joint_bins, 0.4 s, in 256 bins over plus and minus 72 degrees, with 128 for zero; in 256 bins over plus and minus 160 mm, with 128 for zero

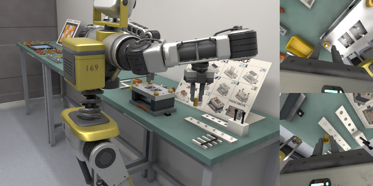R joints 111 51 -112 126 -82 78 8, 349 -180 118, 0 0 -100, 90 -44 0, 23. L joints 108 45 -107 127 -82 79 23, 337 145 120, 0 0 -100, -83 -56 0, 34. Torso joints 422. Base. Camera -422 -959 488, 51 80 -32, 85 -52 4

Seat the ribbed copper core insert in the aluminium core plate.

129 90 140 124 138 124 161 28 132 147 128 123 131 136 100 110 129 128 128 128
